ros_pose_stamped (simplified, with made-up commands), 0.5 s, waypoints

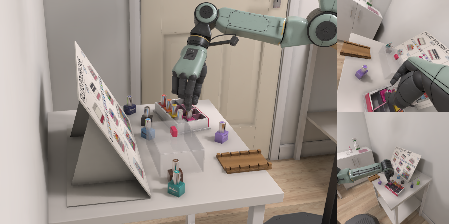R 502 -42 89, 2 2 -100, 64 77 3, 14, tips 19 33 149, 20 79 150, 8 53 88, -13 48 80. Base. Camera 865 1152 632, -22 -88 -42, -97 23 2
pose: {position: {x: 0.5024, y: -0.0416, z: 0.0893}, orientation: {x: 0.338, y: 0.941, z: 0.012, w: 0.005}}
gripper: {position: 0.0142}
thumb: {thumb_x: 0.0191, thumb_y: 0.0328, thumb_z: 0.1486}
index: {index_x: 0.0204, index_y: 0.0792, index_z: 0.1504}
middle: {middle_x: 0.0077, middle_y: 0.0531, middle_z: 0.0875}
ring: {ring_x: -0.0134, ring_y: 0.0480, ring_z: 0.0796}
base: {forward: 0.0000, left: 0.0000, turn_left: 0.000}

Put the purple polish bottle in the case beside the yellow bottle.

pose: {position: {x: 0.4530, y: 0.0274, z: 0.0985}, orientation: {x: 0.203, y: 0.979, z: 0.002, w: 0.000}}
gripper: {position: 0.0139}
thumb: {thumb_x: 0.0191, thumb_y: 0.0325, thumb_z: 0.1486}
index: {index_x: 0.0204, index_y: 0.0795, index_z: 0.1496}
middle: {middle_x: 0.0078, middle_y: 0.0530, middle_z: 0.0898}
ring: {ring_x: -0.0134, ring_y: 0.0487, ring_z: 0.0793}
base: {forward: -0.0002, left: 0.0000, turn_left: 0.000}
